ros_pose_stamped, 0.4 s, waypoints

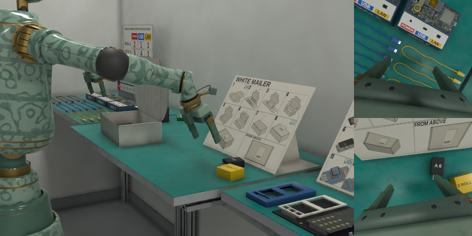R 574 -418 88, 42 0 -91, 13 -99 6, 107. L 524 635 106, 29 11 -95, 28 -96 -2, 110. Base. Camera -182 -1698 450, 44 88 -20, 89 -45 0
right_pose: {position: {x: 0.5741, y: -0.4184, z: 0.0881}, orientation: {x: 0.974, y: 0.071, z: 0.215, w: 0.017}}
right_gripper: {position: 0.1068}
left_pose: {position: {x: 0.5242, y: 0.6350, z: 0.1059}, orientation: {x: -0.978, y: -0.136, z: -0.152, w: 0.033}}
left_gripper: {position: 0.1100}
base: {forward: 0.0000, left: 0.0000, turn_left: 0.000}

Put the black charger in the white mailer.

right_pose: {position: {x: 0.6298, y: -0.5029, z: 0.0620}, orientation: {x: 0.964, y: -0.079, z: 0.252, w: 0.021}}
left_pose: {position: {x: 0.5242, y: 0.6350, z: 0.1058}, orientation: {x: -0.978, y: -0.136, z: -0.151, w: 0.033}}
